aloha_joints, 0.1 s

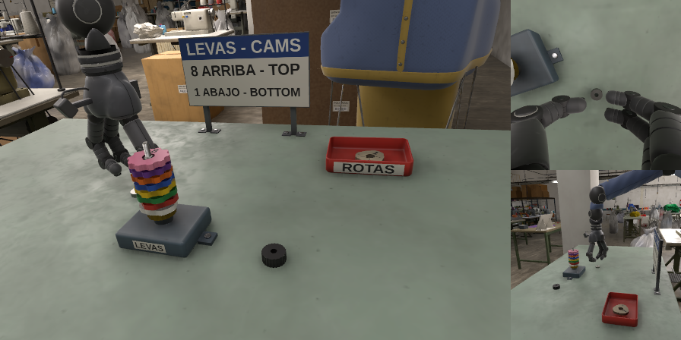R joints 114 31 -126 94 -66 18 -116, 833 -218 45, 0 0 -100, -6 -100 0, 28, tips 0 -26 159, 15 24 160, -15 25 160. Torso joints 625. Camera 1140 293 315, -70 -54 -46, -58 81 -8
[1.981, 0.537, -2.193, 1.646, -1.143, 0.317, -2.018, 0.18, 0.000, -0.026, 0.159, 0.015, 0.024, 0.160, -0.015, 0.025, 0.160, 0.625]

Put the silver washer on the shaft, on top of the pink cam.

[1.962, 0.536, -2.195, 1.642, -1.132, 0.301, -2.018, 0.18, 0.000, -0.026, 0.158, 0.015, 0.024, 0.160, -0.015, 0.025, 0.160, 0.625]
